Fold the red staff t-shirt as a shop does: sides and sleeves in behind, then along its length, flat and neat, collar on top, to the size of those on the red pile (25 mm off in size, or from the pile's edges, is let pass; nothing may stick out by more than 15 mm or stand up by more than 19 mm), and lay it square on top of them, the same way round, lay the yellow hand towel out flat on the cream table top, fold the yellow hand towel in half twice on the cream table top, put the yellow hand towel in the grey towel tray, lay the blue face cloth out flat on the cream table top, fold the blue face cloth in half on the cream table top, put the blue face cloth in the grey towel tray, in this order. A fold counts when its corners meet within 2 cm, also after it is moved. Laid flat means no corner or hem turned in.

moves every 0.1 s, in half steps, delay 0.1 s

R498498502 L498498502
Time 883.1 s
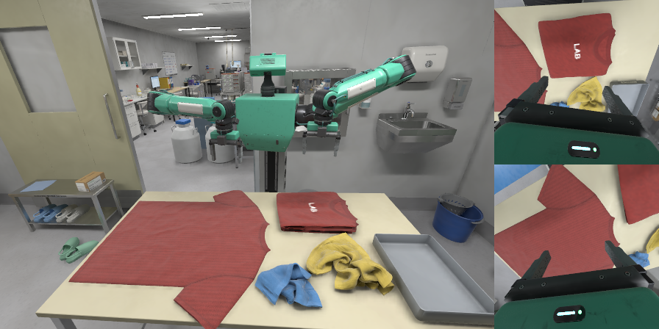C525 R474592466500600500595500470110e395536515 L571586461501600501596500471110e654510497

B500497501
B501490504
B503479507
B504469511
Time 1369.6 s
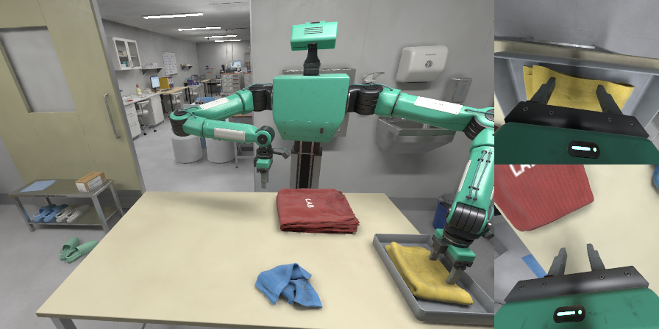C525 R514618457500600500472500404041e428554489 L655660381500600502486502401082e706553438

L499500511
L499500511500500500508
L502500512
L502498512500500500508
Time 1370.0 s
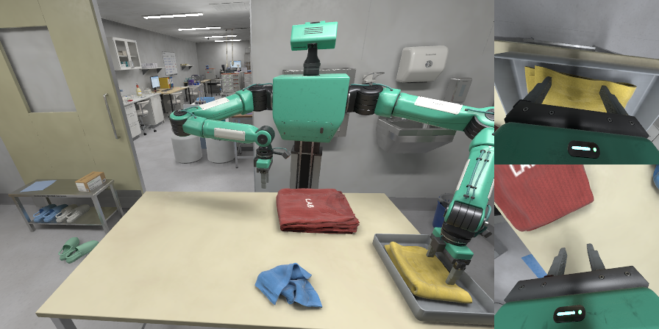C525 R514618457500600500472500404041e428554489 L655660382500600502486502401097e707553439

L502498512
L501500510
hold
hold
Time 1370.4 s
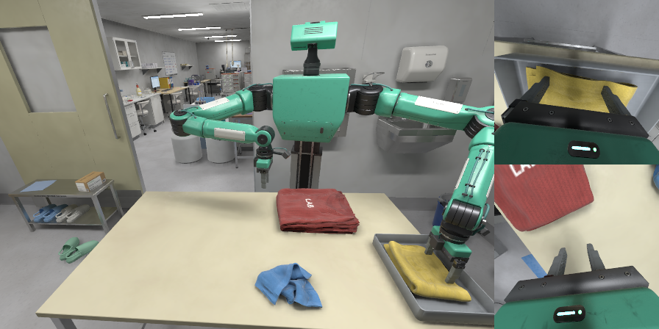C525 R514618457500600500472500404041e428554489 L656660384500600502486502401105e708553440

hold
L499488503500500500497
L499478504498500501490
L501474508496500501490
L503476516494498500490
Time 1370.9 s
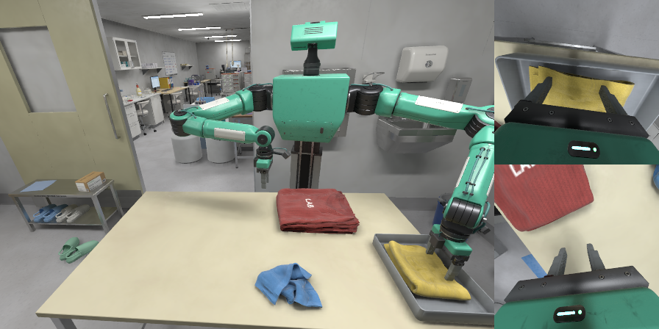C525 R514618457500600500472500404041e428554489 L656658384500600501486501401095e709552441

L506482525492496501473
L509490535492496501468
L512496538
L512496538496498501491
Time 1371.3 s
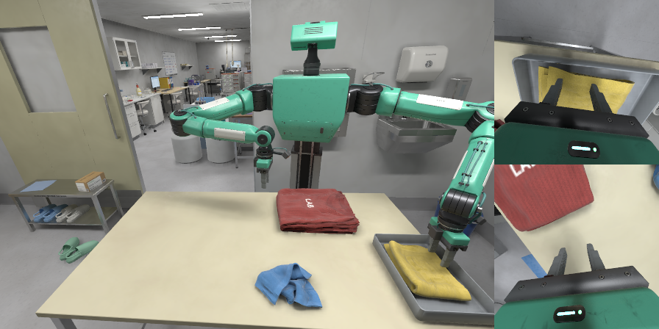C525 R514618457500600500472500404041e428554489 L658654390500600496489495401053e714549448

L510496537494498502500
L510496537496498499494
L508498531497498499500
L506498525498498501500
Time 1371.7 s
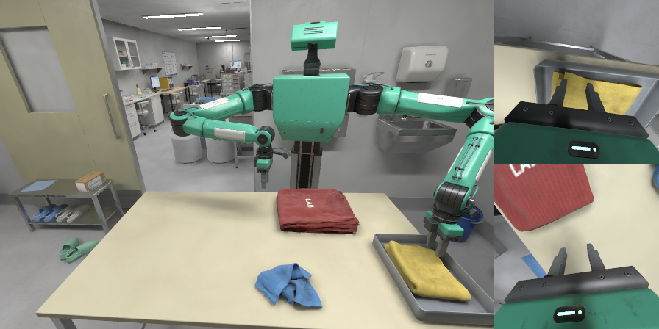C525 R514618457500600500472500404041e428554489 L660654397499600493490493401038e717547453

hold
L500498506
hold
hold
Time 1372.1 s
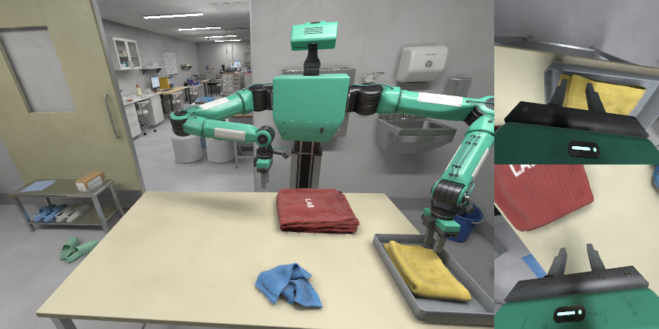C525 R514618457500600500472500404041e428554489 L661654400499600492491492401038e719547455

L500504500
L502512499
L502518499
L502520499
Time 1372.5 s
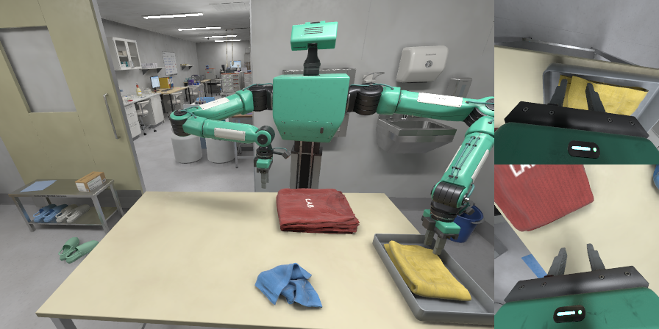C525 R514618457500600500472500404041e428554489 L661656400499600492491492401038e718547455

L503518501
L503514501
L500508500
hold
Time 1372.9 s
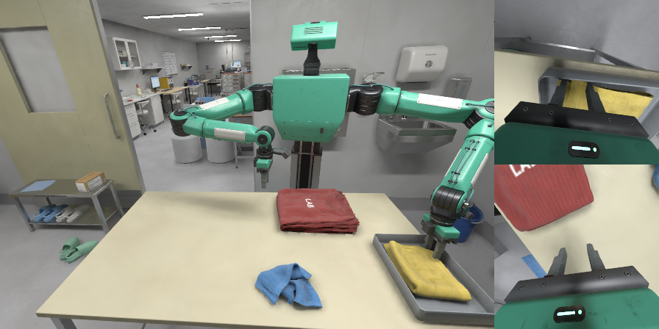C525 R514618457500600500472500404041e428554489 L662661399499600492491492401038e717549453

L499498503
hold
L499498503502500499497
L498498501
L499498498
L499498496497500499497
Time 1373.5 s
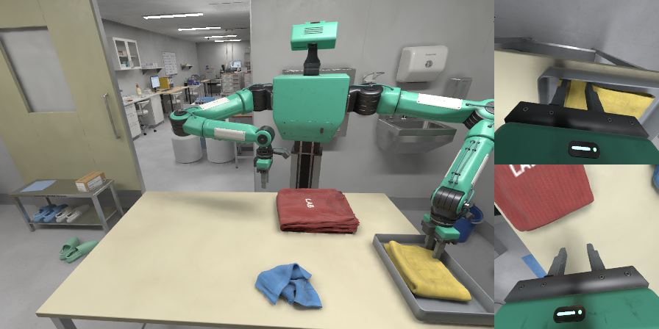C525 R514618457500600500472500404041e428554489 L662660399499600493491493401035e717549453

L499498496
L499500498498500501497
L499500498496500501500
L499498498496500499497
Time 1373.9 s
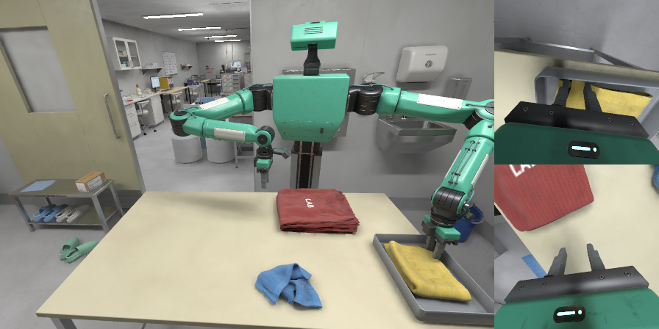C525 R514618457500600500472500404041e428554489 L661661398499600492491492401029e717549452

L499498498
L499498496496500501497
L499498496496500501500
L497498499496500499497
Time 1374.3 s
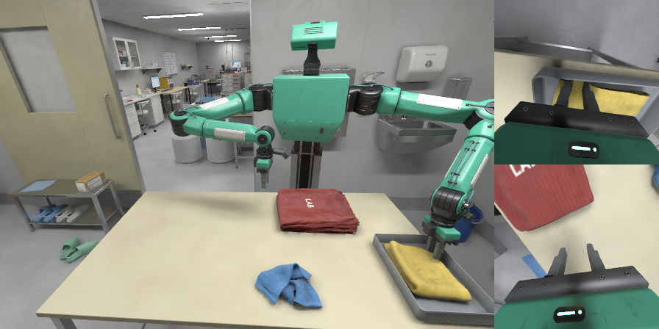C525 R514618457500600500472500404041e428554489 L661661397499599489491489401024e717549453

L497498499494500500500
L497498497494500500497
L499498496494500500500
L499498498492500501497
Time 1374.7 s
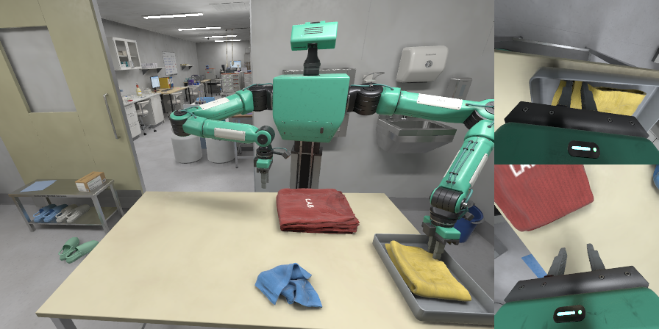C525 R514618457500600500472500404041e428554489 L661660396499599485491485402018e717549453

L497498499492500501500
L498498501496500501497
L498498501498500501500
L501498502500500500497
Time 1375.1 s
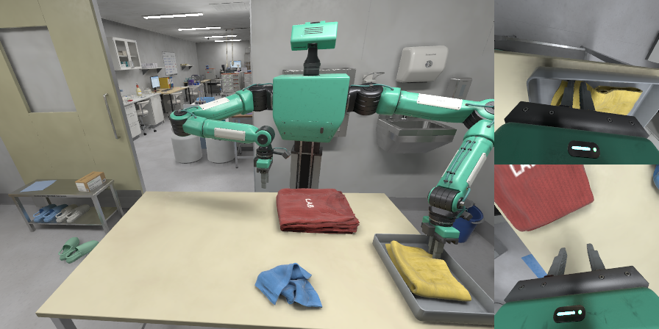C525 R514618457500600500472500404041e428554489 L661660395498598481491481402012e718549454

L499498503500500500500
L499498503500500500497
L499498503
L501498502500500500497
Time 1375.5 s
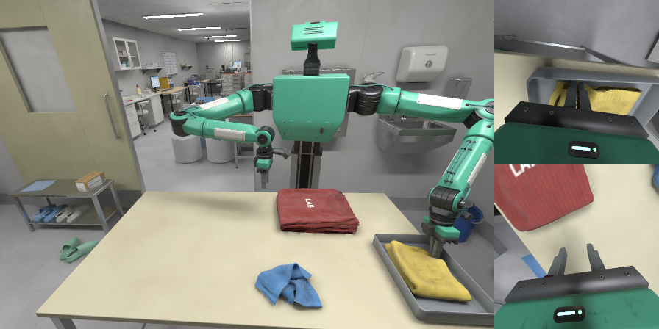C525 R514618457500600500472500404041e428554489 L661660395498598481491481402004e718549454

hold
hold
L499496504502500499500
L500492506504500499500
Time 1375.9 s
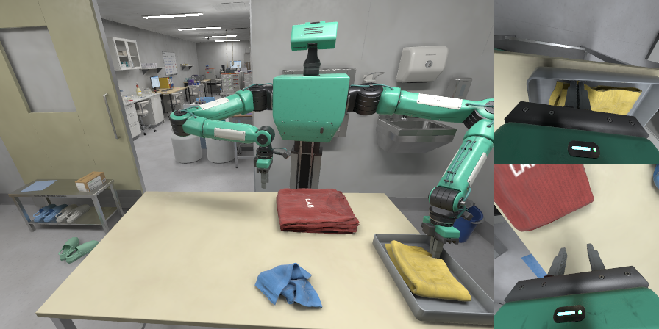C525 R514618457500600500472500404041e428554489 L661660395498598481491481402003e718549454

L499490511508500498507
L499492515512498498500
L498494520512500498507
L496496520508500499500e498494494
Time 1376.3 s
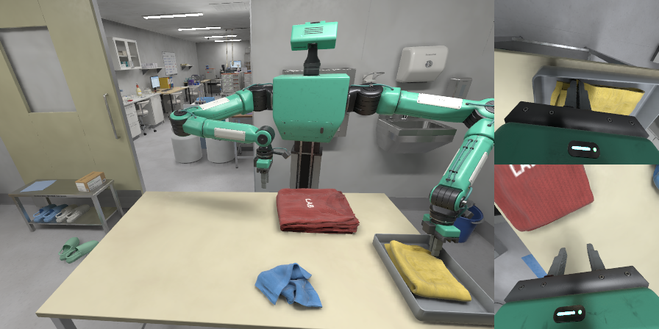C525 R514618457500600500472500404041e428554489 L661659397499599486491486401003e718549454

L497496522506500500500
L496496520506500500500
L497498522508500498500
L498498520506500498500
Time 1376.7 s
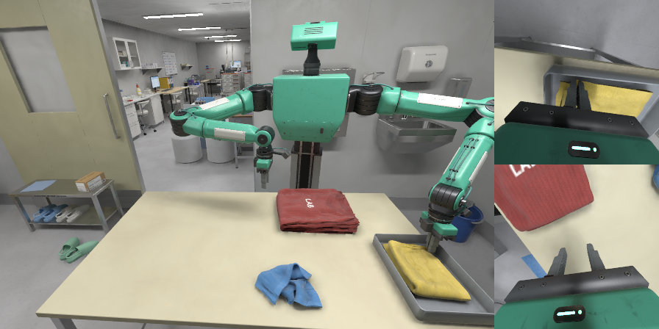C525 R514618457500600500472500404041e428554489 L661659401499600492491492401003e718548454

L497498518504500501500
L498498513504500501500
L499498509
hold
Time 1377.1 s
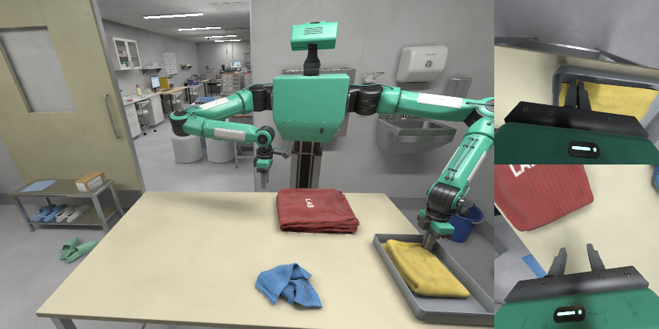C525 R514618457500600500472500404041e428554489 L660659405500600496491496400003e718548454

hold
hold
L497498503502500499500
L494498506506498498500
L492498509508496498500
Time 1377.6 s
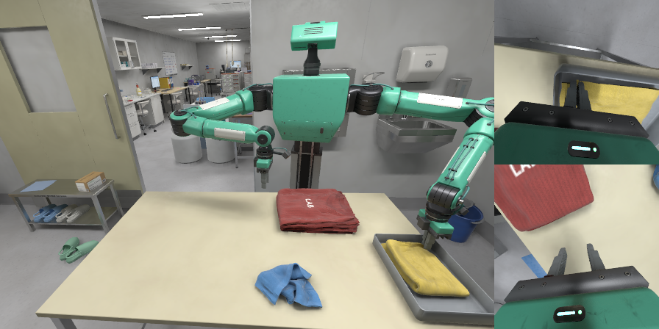C525 R514618457500600500472500404041e428554489 L660659405500600498491498400003e718548454

L490498509508496499500
L490498509508498499500
L490498509510498499500
L490498509510496499500
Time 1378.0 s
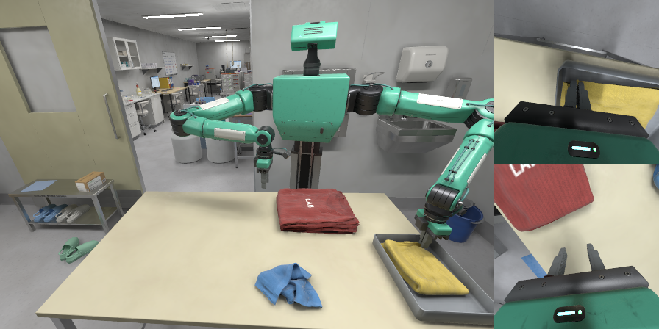C525 R514618457500600500472500404041e428554489 L658659407501600504493504400003e717549452

L490496509508496499500
L490496509508498499500
L492498509506498500500
L496498506504498499500
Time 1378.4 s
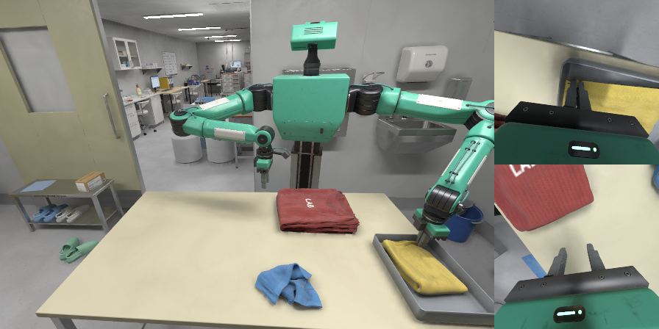C525 R514618457500600500472500404041e428554489 L657659408501599511496511401003e715549450

L499498503
hold
hold
L496496501
L494494500498498501500
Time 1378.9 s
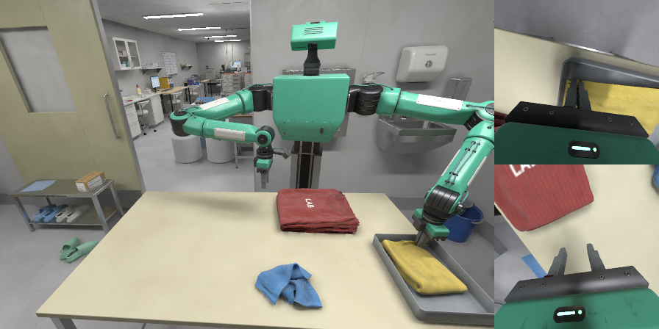C525 R514618457500600500472500404041e428554489 L656659408502599512496512401003e715550449

L489492499498496501500
L489492499498494501500
L487494500498492501500
L485496500498494501500
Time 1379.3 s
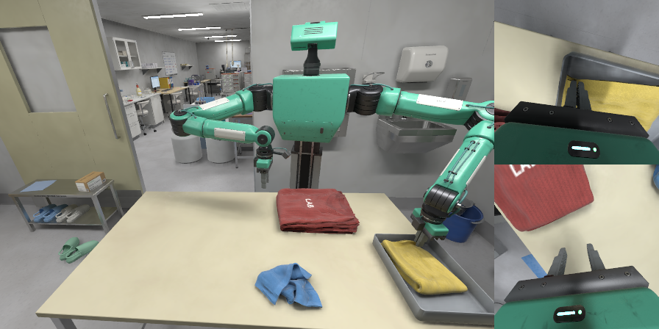C525 R514618457500600500472500404041e428554489 L654657408501599511500511401003e714550449

L486498502498494501500
L486500502497494499500
L488502502497494499500
L490502501498496501500
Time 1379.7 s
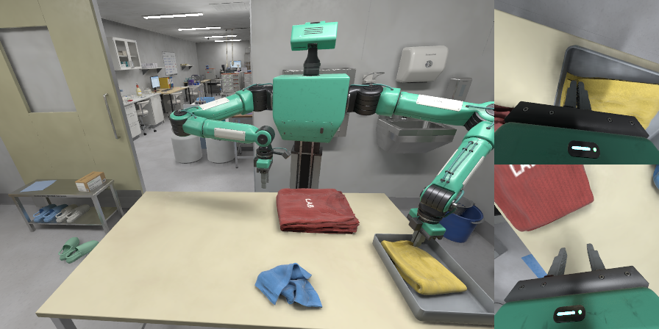C525 R514618457500600500472500404041e428554489 L651658408501600509505509401003e713551447

L494502502
L499500503500498500500
hold
L499496503
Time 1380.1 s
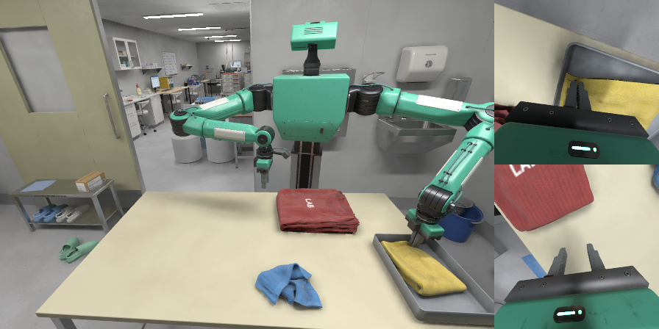C525 R514618457500600500472500404041e428554489 L651658408500600509506509401003e713551447

hold
hold
L498498501500500500511
L500498500497500499513
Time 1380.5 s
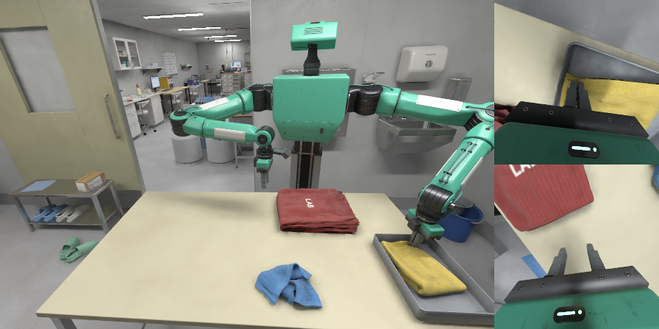C525 R514618457500600500472500404041e428554489 L651658407500600509506509401009e713551447

L500496500
L499494503500500500500
L498486501
L499476498500500500506
